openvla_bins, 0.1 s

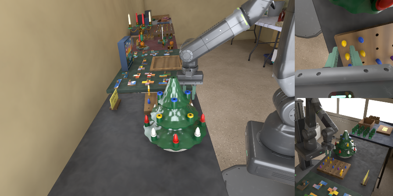R 194 -6 785, 9 86 50, -98 -1 20, 28. Base. Camera 478, -9 -86 -50

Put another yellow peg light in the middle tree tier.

128 131 130 128 128 128 64 128 128 128
